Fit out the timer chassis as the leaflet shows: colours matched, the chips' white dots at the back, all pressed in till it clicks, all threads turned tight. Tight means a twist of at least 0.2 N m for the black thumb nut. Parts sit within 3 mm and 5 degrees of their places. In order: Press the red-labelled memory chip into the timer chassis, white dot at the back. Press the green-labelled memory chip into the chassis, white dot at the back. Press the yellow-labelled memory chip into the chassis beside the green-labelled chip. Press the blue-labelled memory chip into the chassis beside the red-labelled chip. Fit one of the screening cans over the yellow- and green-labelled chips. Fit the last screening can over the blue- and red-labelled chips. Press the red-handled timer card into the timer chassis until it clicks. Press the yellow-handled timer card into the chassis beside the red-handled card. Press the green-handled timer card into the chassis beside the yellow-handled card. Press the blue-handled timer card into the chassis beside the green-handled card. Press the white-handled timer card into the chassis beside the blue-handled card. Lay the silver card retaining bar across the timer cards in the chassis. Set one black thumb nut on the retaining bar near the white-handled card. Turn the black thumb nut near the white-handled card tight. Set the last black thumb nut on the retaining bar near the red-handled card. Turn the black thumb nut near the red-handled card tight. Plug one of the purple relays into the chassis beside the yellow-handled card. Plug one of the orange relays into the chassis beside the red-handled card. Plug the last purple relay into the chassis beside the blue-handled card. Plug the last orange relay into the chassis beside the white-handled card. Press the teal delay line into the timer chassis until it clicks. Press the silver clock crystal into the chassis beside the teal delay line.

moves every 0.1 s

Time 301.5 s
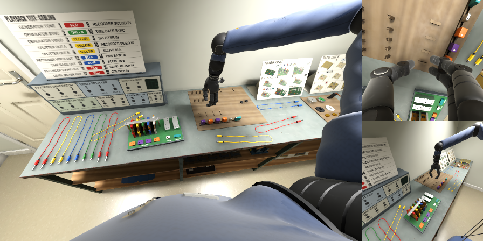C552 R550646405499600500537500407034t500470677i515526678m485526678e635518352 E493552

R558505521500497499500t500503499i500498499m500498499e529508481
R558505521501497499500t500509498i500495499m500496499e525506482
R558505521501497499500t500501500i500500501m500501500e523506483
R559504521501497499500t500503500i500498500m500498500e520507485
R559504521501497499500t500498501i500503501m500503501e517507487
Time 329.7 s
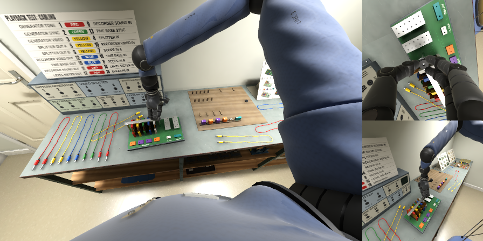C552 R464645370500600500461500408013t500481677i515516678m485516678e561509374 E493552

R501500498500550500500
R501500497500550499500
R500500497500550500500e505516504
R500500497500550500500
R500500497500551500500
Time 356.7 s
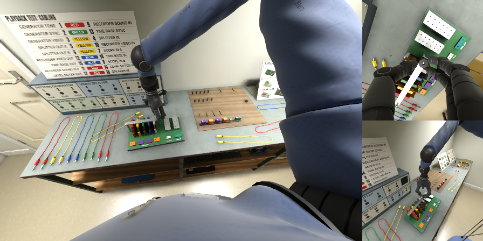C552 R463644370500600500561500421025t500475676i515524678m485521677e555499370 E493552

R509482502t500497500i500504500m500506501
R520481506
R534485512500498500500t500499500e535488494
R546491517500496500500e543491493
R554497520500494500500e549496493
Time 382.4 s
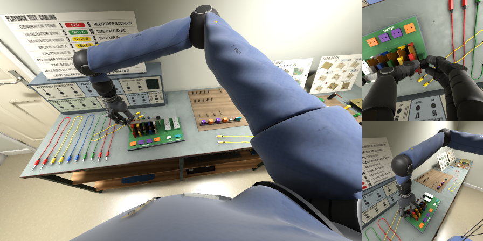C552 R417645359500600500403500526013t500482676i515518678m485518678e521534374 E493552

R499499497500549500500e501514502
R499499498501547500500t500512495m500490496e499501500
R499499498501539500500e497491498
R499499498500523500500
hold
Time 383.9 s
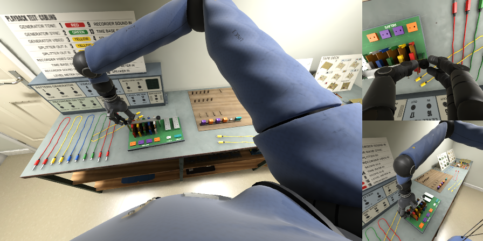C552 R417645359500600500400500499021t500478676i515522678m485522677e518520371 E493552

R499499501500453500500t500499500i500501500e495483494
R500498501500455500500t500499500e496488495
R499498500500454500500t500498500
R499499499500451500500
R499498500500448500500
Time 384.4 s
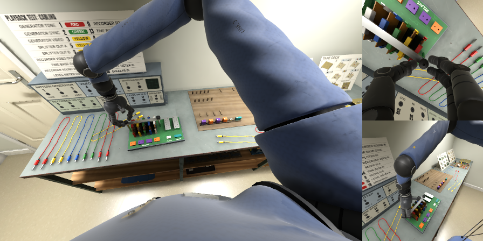C552 R416645360500600500436500424024t500476676i515523678m485522677e515512368 E493552

R499499500500447499500
R498498500500448499500e489479489
R498499499500447500500
R498499499500448500500e489478487
R499499498500447500500
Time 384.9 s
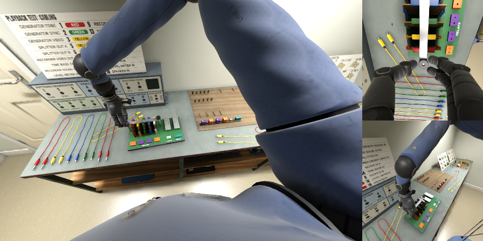C552 R416645360500600500524500403024t500476676i515523678m485522677e510501362 E493552

R499498499500447500500m500501500
R499498498500446500500e487480485
R499499499500446500500
R499498498500445500500e485479482
R499498498499446500500
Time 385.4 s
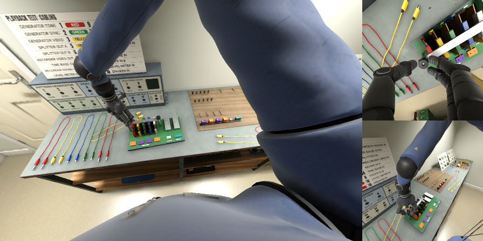C552 R416645360500600500594500466025t500476676i515523678m485523678e503490353 E493552

R499498498500445500500
R500499498500444500500e483482479
R500499498500445500500
R501498498500449500500e488489486
R501498498500453500500e499499499
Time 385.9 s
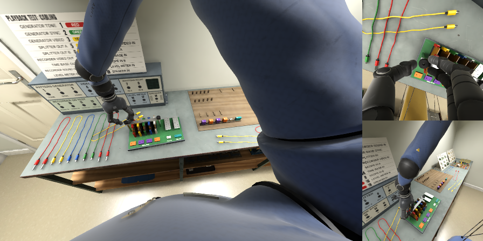C552 R416645359500600501582499558025t500476676i515523678m485523678e495480343 E493552

R501499499500456500500e500502502
R501500499499457500500e502505504
R501499498500456500500e499501500
R501500498500458500500t500504500i500495500m500496500e501503503
R501499498500464499500e505508509
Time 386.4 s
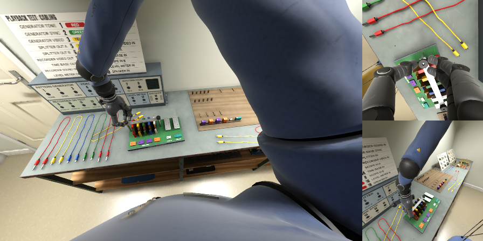C552 R416645359500600500518500598021t500478676i515520678m485521678e496480343 E493552

R501500499500473499500t500504500e508513513
R501500500500485500500t500504500i500500501m500496500
Rt500499501i500501500
Rt500499500m500496501
Rt500501499i500498499m500501500
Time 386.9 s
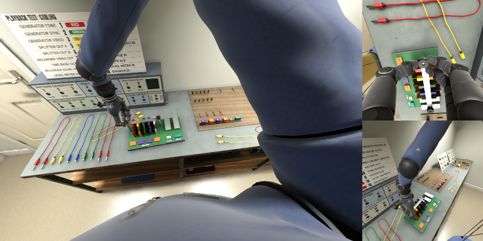C552 R416645359500600500500500600018t500478677i515520678m485517678e498482346 E493552

R499499499500507500500t500507498i500494499m500498499
R499499499500527500500t500509497i500493498m500496498
R499499499500545500500t500507498
R499500500500554500500t500507498m500494498
R499500500501556500500t500509497i500494498m500493498
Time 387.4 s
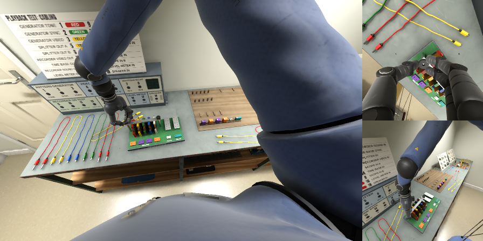C552 R416645359500600500560500580014t500480676i515517678m485517678e503489353 E493552

R500499500501556500500t500510496i500493497m500492497
R499499500501555500500t500512495i500492497m500492497
R500500500500555500500t500513495i500491497m500491496e511524516
R500499500500553500500
R500499500500553500500
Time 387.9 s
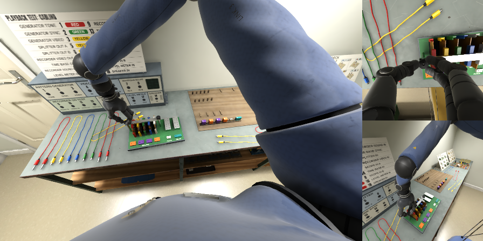C552 R415645360500600500600500495013t500481676i515517677m485517677e510500362 E493552

R500500500501553500500
R501500500501554500500e508523512
R501500499500553500500
R501499499500553500500
R501500499500553500500
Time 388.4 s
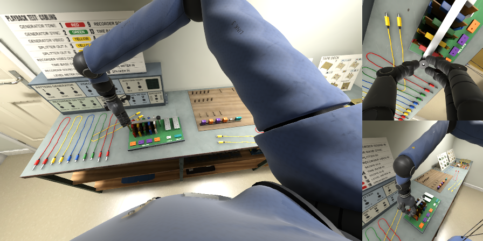C552 R416645360499600500560500420013t500481676i515516677m485517677e515513368 E493552

R501500499500553499500e505522508
R501499499500553499500
R501500499501552500500
R502500498501551500500
R502500498500550500500e506519506
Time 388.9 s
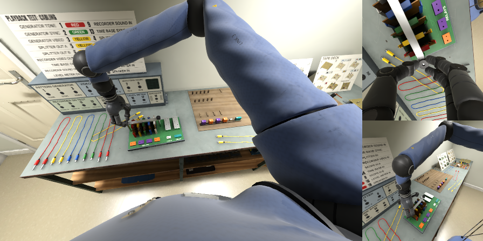C552 R416645360500600500462500407013t500481676i515516678m485517677e518524372 E493552

R501500498500551500500
R501499498500551500500
R501500497500550500500
R501500497500550500500e502517503
R500500497500551500500
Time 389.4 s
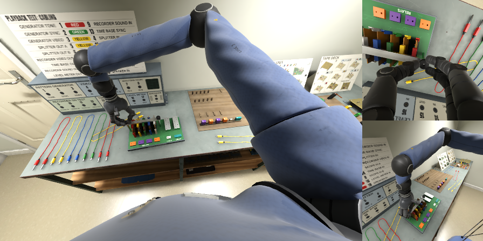C552 R417645360500600500404500474013t500482676i515517678m485518677e521533374 E493552

R500500497500551500500e501514502
R500500497500548500500e498497499
R500500497501546500500
R500499497501546500500e498506500
R499500498500548500500t500511496m500489497
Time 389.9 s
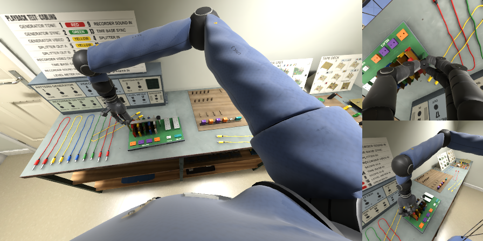C552 R417645359500600501413500549013t500482676i515517678m485518677e521536375 E493552

R499500498500543500500
R500500499500526500500
hold
R500500499
hold
R500499499500497500500t500507497i500494497m500493497e498496499
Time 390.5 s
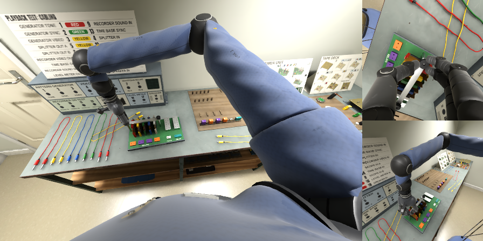C552 R416645359500600500440500580013t500482676i515517678m485518678e521540375 E493552

R500499499500490500500t500502499i500498499m500498499e499483498
R500498499500480500500t500499500i500501500m500501500e497474496
R501498500500466500500t500498500i500502500m500502500e496474495
R501498500500454500500t500497500i500503500m500504500
R500498500500449500500t500497500i500502500
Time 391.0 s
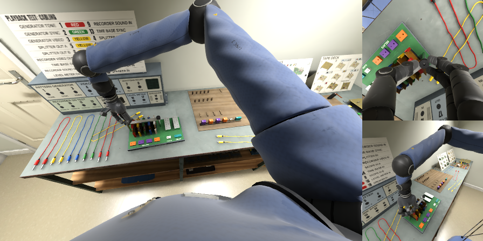C552 R417645359500600500415500553018t500480676i515520678m485519678e520529373 E493552

R500498500499449500500i500502500m500503500e495482495
R499499500499450500500i500501500m500501500
R499499500500450500500t500499500
R500499500500450500500t500499500e494483494
R499498501500452500500t500499500
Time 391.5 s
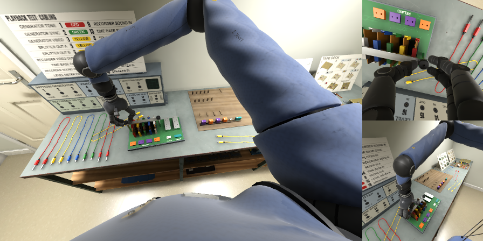C552 R417645360500600500410500457023t500477676i515522678m485522678e517519371 E493552

R499498500500455500500t500499500
R499499500500455500500
R499499500500452500500m500501500e495489495
R498499499500448500500
R498499499500448500500
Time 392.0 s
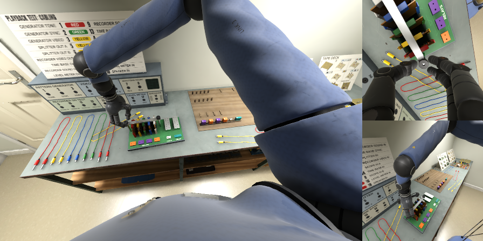C552 R416645360500600500465500406024t500476676i515522678m485523678e515511367 E493552

R498498499500448500500
R499498499500447500500e489478488
R499499499500447500500
R499499498500447500500
R499499498500448500500e488480486
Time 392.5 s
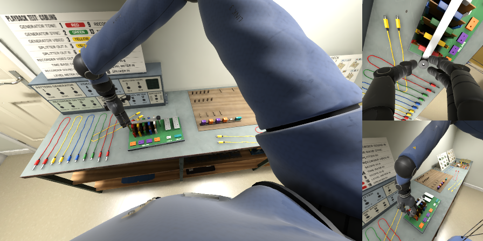C552 R416645360500600500557500418025t500476676i515522678m485523678e509500361 E493552

R499498498500447500500
R499498498500446500500
R500498498500445500500
R500499498500445500500e485480482
R500498498500445500500
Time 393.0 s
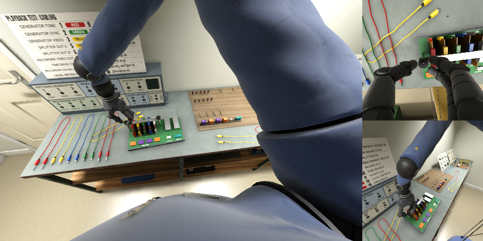C552 R416645359500600500600500500025t500476676i515522678m485523678e502488352 E493552

R500498498500445500500
R501498498500445500500e483482479
R501499499500447500500e487488484
R501499499500451500500e494496493
R501500499499455500500i500499500e500502501
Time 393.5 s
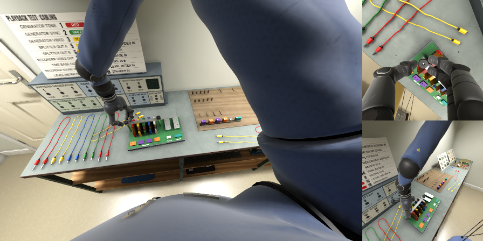C552 R416645359500600501548499587025t500476676i515522678m485523678e496480343 E493552

R501500499499461500500t500504500i500495500m500496500e502505505
R501500499500466500500e506510511
R501499498500477500500t500504500i500495500m500496500e507510511
R501499499t500499500i500495500m500496500
R500499499500498500500i500499500m500496500
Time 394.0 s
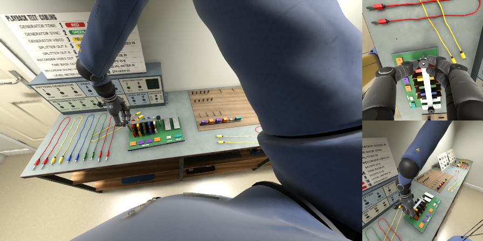C552 R416645359500600500501500600017t500479677i515518679m485519678e498482346 E493552

Ri500500499m500496500
Rm500495500
R500499498501514500500t500504499i500495499m500498499
R499499499501536500500t500509497i500491497m500494497
R499499499500551500500t500513495i500488496m500491496
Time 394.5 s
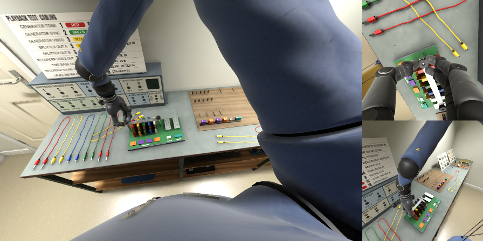C552 R416645359500600501523499597015t500480676i515517678m485517678e500484349 E493552

R499499499500556500500i500489496m500490496
R499499499500556500500t500511496
R499500499500556500500
R499500500500555500500
R500500500501554500500e510523515
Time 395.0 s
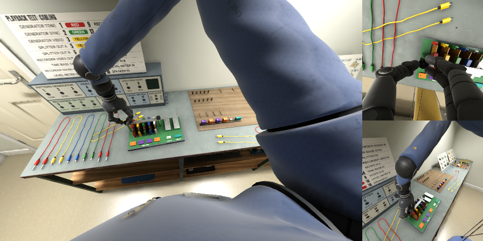C552 R415645359500600500597500524013t500481675i515515678m485516678e508497359 E493552

R500499500501554500500
R500500499501553500500
R500500500500553500500
R500500500500553500500e508524512
R500500500500553500500
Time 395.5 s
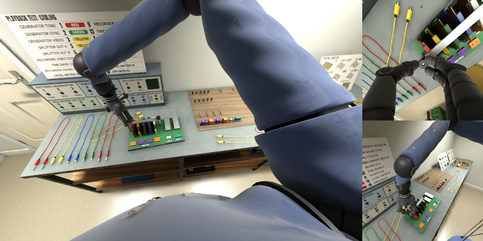C552 R416645360500600500575500434012t500481676i515515677m485516677e513509366 E493552

R501500500500553500500
R501500500500553500500e507523509
R501500499500553499500
R501500499501553499500
R501500499501552500500
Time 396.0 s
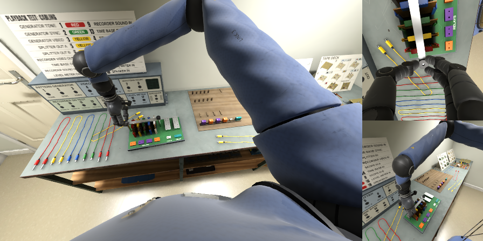C552 R416645360500600500490500401012t500481676i515515677m485516677e517520371 E493552

R501500499500551500500e505520506
R501500499500551500500
R501500498500551500500
R501500498500551500500
R501500498500550500500e503519504
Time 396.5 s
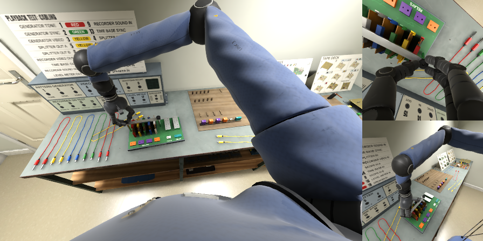C552 R416645360500600500420500440012t500481675i515515677m485516678e520530374 E493552

R501500498500550499500
R501500498501550499500
R501500498501550500500e501505501
R501500498501547500500e499494499
R500500498500546500500
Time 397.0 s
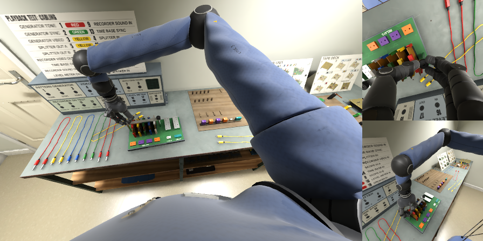C552 R417645359500600500405500532012t500481675i515515678m485517678e520534374 E493552

R500500498500547500500e502511502
R500500498500549500500
R500500498500537500500
R501500498500518500500
R501500498
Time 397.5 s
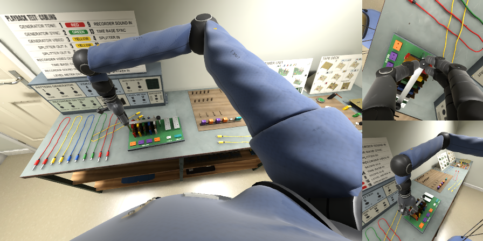C552 R416645359500600500440500580012t500481675i515516678m485517678e521540375 E493552

hold
hold
R501500499500495500500t500504498i500495498m500495498e497491498
R500499499500487500500t500499500i500501500m500501500e496476496
R500498499500474500500t500498500i500501500m500502500e495472495
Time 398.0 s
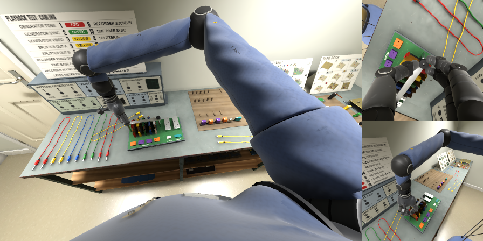C552 R416645359500600500431500572015t500480676i515517678m485518678e520535374 E493552

R500499499500460500500t500498500i500502500m500503500
R500499500500451500500t500497500i500502500m500503500e497482496
R500499500500448500500t500498500
R500498500500449500500t500501500e496481495
R500499500500449500500t500501500i500503500m500502500
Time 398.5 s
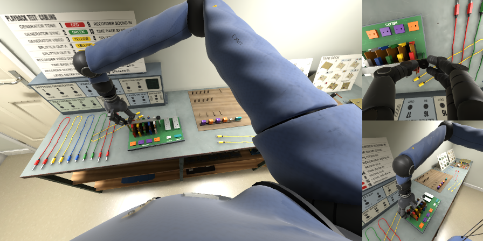C552 R417645359500600500400500502020t500478676i515520678m485521678e518524372 E493552

R499498500500449500500t500499501
R499499501500449500500e494481493
R499498501500450500500t500498501
R499498500500452500500e496490496
R499499499500453500500t500499500
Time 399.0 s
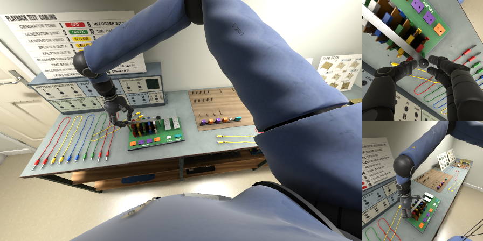C552 R416645360500600500443500418024t500476677i515523678m485522678e516515369 E493552

R499499500500453499500
R499499500500451499500
R498499499500448500500e491480490
R498498499500447500500
R499498498500446500500
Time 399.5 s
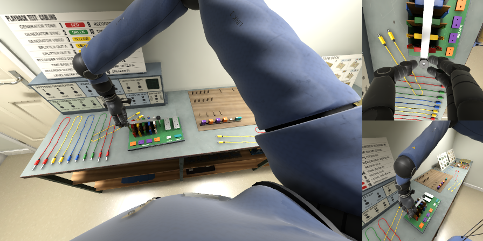C552 R416645360500600501530501405024t500476676i515523678m485522678e512505364 E493552

R499499498499446500500e489479487
R499499499499446500500
R499498498500447500500
R499498497500446500500
R499498498500446500500e486479483
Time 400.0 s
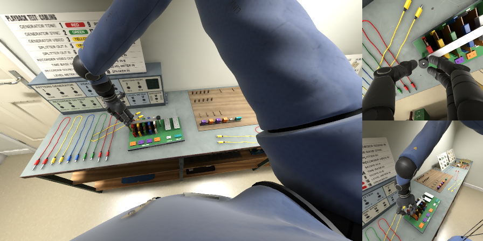C552 R415645360500600500593500463024t500476676i515523678m485522678e505494357 E493552

R499499498500445500500
R500498498500444500500
R500498498500444500500e485481480
R501499499500448500500
R501499498500454500500
